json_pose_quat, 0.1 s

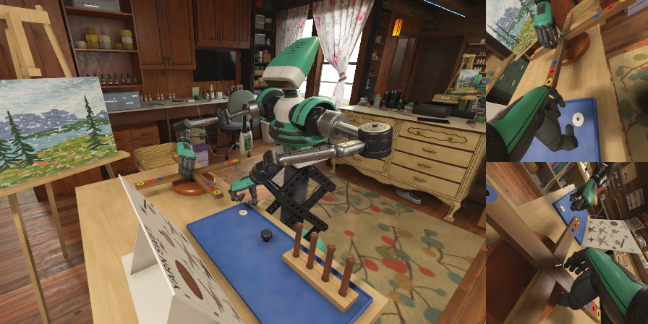R 598 33 78, 32 11 -94, -24 97 2, 53, tips 15 13 124, 21 80 126, 4 81 125, -13 81 122, -27 83 109. L 428 319 49, 1 0 -100, -68 73 0, 23, tips 16 -20 106, 17 -74 108, 6 -44 74, -10 -40 66, -21 -39 60. Base. Camera 707 1015 536, -34 -86 -39, -93 37 1
{"right": {"position": [0.598, 0.033, 0.078], "rotation": [0.170, -0.119, 0.978, 0.033], "gripper": 0.053, "thumb": [0.015, 0.013, 0.124], "index": [0.021, 0.080, 0.126], "middle": [0.004, 0.081, 0.125], "ring": [-0.013, 0.081, 0.122], "little": [-0.027, 0.083, 0.109]}, "left": {"position": [0.428, 0.319, 0.049], "rotation": [0.004, -0.368, 0.930, 0.000], "gripper": 0.023, "thumb": [0.016, -0.020, 0.106], "index": [0.017, -0.074, 0.108], "middle": [0.006, -0.044, 0.074], "ring": [-0.010, -0.040, 0.066], "little": [-0.021, -0.039, 0.060]}, "base": [0.000, 0.000, 0.000]}

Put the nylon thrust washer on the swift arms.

{"right": {"position": [0.598, 0.033, 0.088], "thumb": [0.015, 0.012, 0.124], "ring": [-0.012, 0.081, 0.122], "little": [-0.027, 0.082, 0.109]}, "left": {"position": [0.428, 0.319, 0.040], "gripper": 0.024, "index": [0.016, -0.074, 0.107], "middle": [0.005, -0.044, 0.074], "little": [-0.021, -0.039, 0.059]}}
